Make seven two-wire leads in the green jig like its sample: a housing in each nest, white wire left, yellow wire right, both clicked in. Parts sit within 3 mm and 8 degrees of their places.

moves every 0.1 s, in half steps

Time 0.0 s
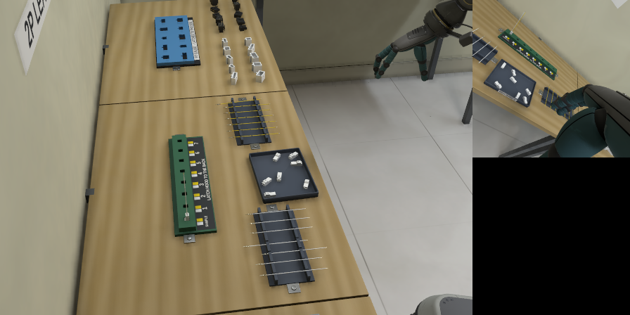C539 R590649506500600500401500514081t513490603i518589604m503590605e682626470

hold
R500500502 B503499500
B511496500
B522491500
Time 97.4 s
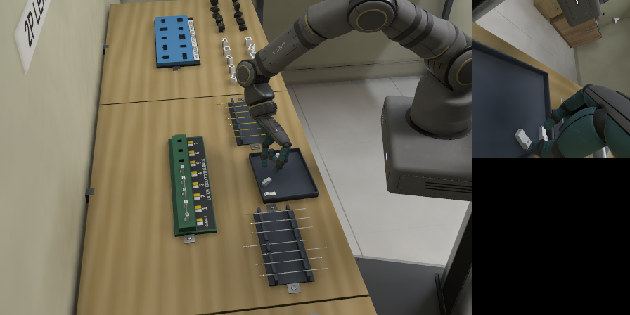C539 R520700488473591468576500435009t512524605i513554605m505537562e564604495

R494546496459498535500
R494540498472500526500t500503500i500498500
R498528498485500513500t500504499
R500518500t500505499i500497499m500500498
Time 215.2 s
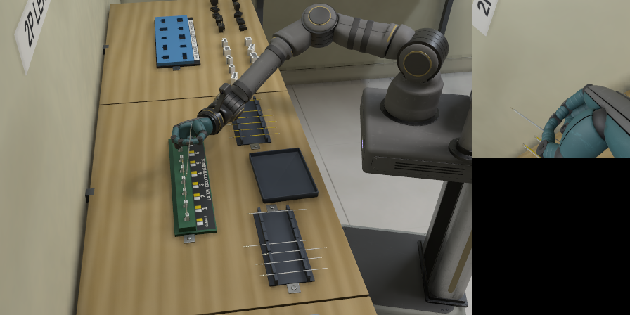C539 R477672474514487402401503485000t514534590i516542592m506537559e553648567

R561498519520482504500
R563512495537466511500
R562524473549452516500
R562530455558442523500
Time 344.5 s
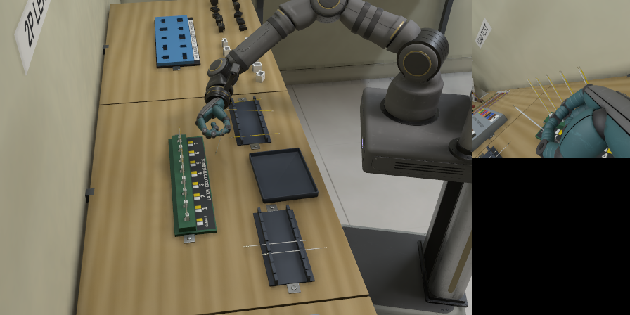C539 R492682493550526417414502449000t515534591i516542592m505538554e556633567

R418482574446560474500
R407488555447556480500
R408494527459544487500
R419502504473530492500
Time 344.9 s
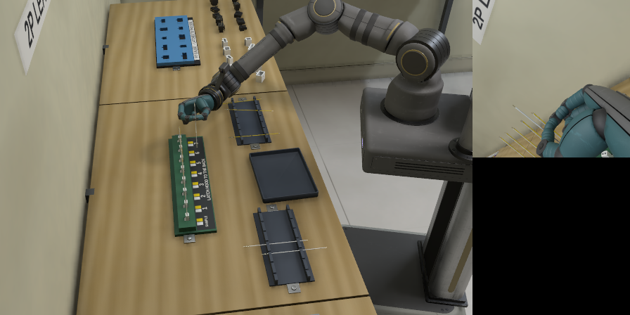C539 R475678503519491402402503481000t515534591i516542592m505538554e557644575

R441504487486516497500
R461504483494506500500
R481502488
hold
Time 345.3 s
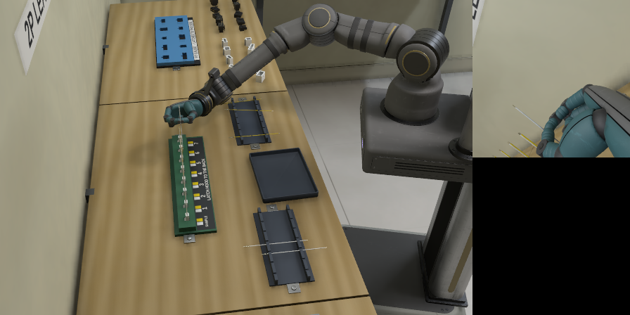C539 R468679501514487402401503485000t515534591i516542592m505538554e554650570

hold
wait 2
R496504496
R495510492
R495512492
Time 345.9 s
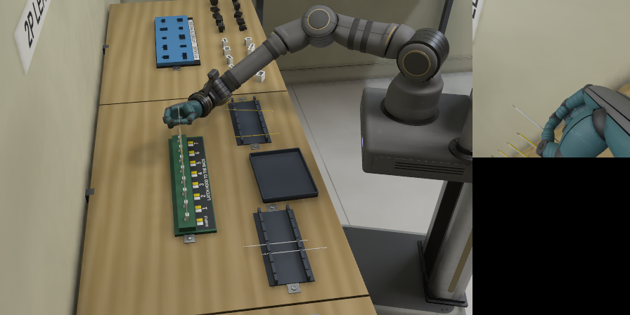C539 R468679500514487402401503485000t515534591i516542592m505538554e553651569

R498510496
R500508498
R500508500
R500508500
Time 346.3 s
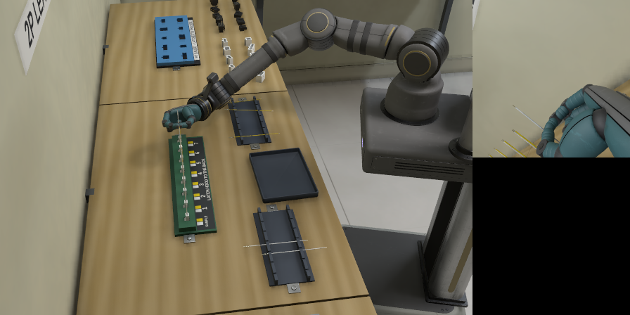C539 R467681499514487402401503485000t515534591i516542592m505538554e553653568

R500510500
hold
hold
hold
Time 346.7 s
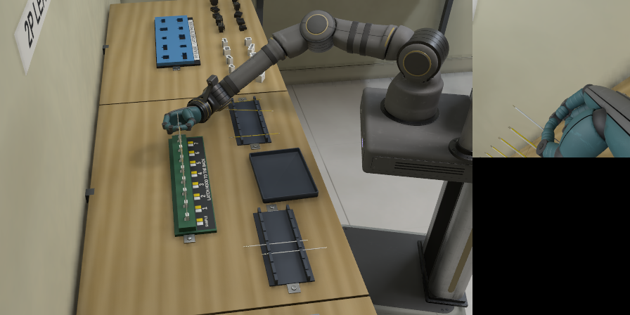C539 R467683499514487402401503485000t515534591i516542592m505538554e553654568

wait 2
R500502502i501496498m500499502
Rm500499503
R500504500m500499503
R500506500m500500503
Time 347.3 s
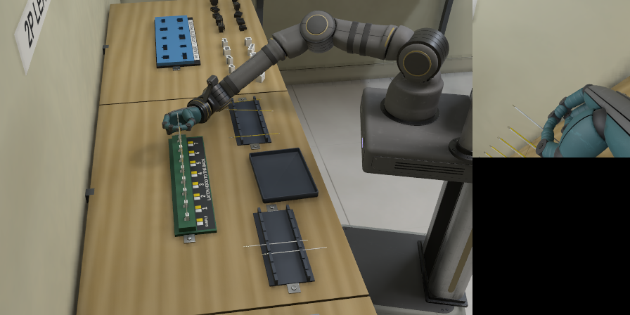C539 R467683499514487402401503485000t515534591i517542592m505537557e553654568

Rt500505497i500495497
R502508502
R502510500t500506496i500494496m500500499
R500514500
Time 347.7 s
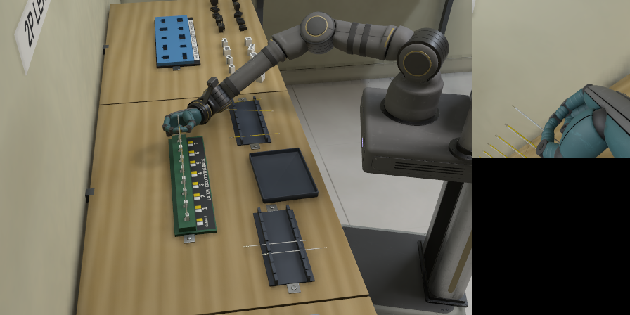C539 R467684499514487402401503485000t515534591i516542592m505537558e552655568

R500514500t501508495i502493495
R500516500
R500514502502500500500
Rt501509495i502492495m500500499
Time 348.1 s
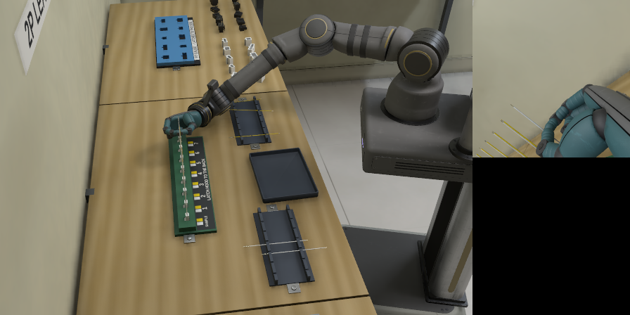C539 R467686499514487402401503485000t515534591i516542592m505537557e552656567

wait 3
R500502500t500505497i501496497
R500500500t500500499i500499500
Rt500499500i500501500
R500500504t500498500i500502500
R503498514500498500500t500497500i500503500
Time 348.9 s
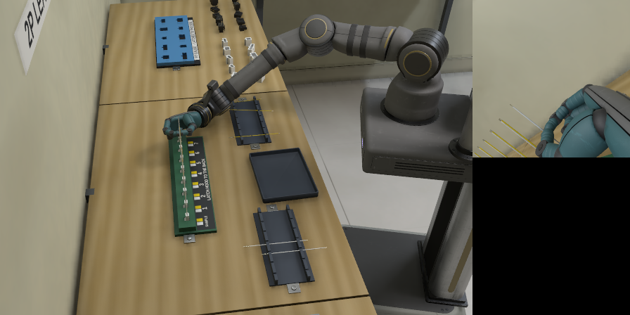C539 R467686499514488402401503485000t515533591i516543592m505537556e552656567

R506496529502496500500t500495500i499507500m500500502
R517496541514486503500t500493500i499509500m500501503
R528498546525472508500t500496500i499507500m500500502
R543502542541454515500m500500502
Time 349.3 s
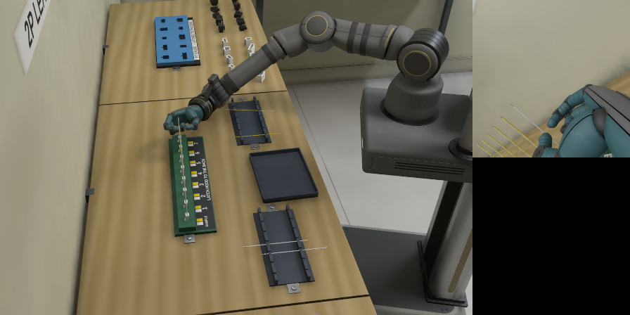C539 R470686505521494402402503478005t515526591i515551592m505537559e553654569

R555506535553442520500m500500503
R562510529558434529500m500500503
R566510527559432535500
R568512524555430540500
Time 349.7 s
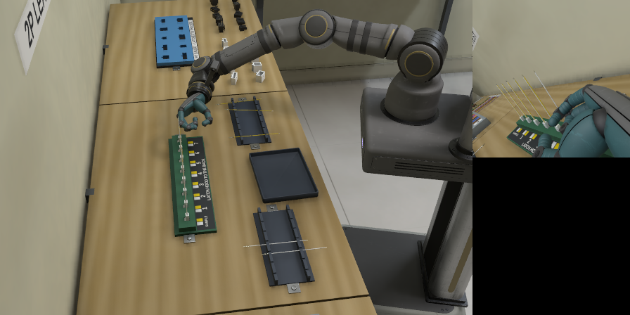C539 R481689511552529419416501446006t515526591i515553592m505537562e551650563

R570512524552430546500
R572512524546430550500
R574512524542430555500
R576514524533430559500
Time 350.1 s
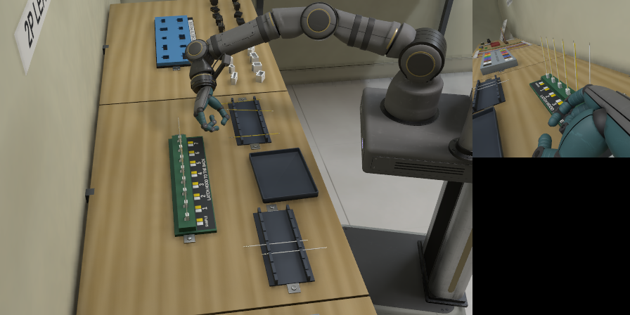C539 R491693516564560452439501421006t515526591i515553592m505537562e551641560

R578514524527430562500
R580516524521432564500
R580516526517432566500
R580516526511434565500
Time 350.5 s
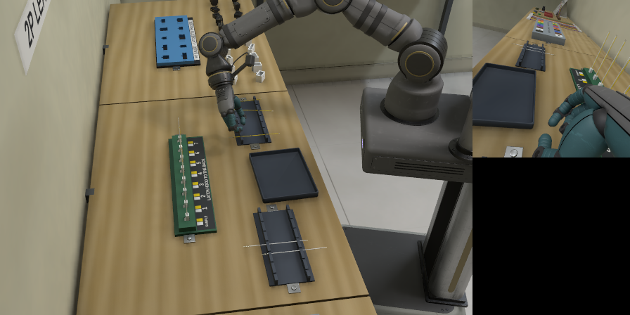C539 R506697521544589491480500402006t515526591i515553592m505537562e558624561

R576514526505438563500
R561512521500450550500
R543508515497464536500
R523506510499478518500
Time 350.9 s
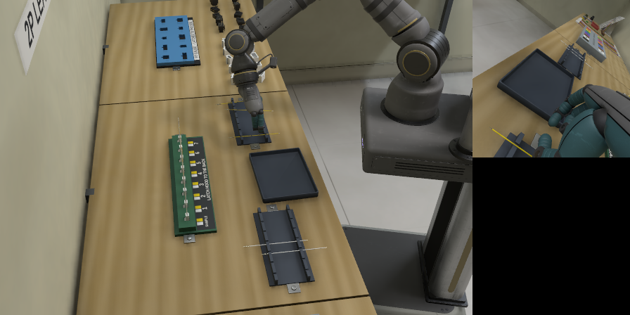C539 R516699525515599502511500401006t515526591i515553592m505537562e568613564

hold
hold
hold
hold
hold
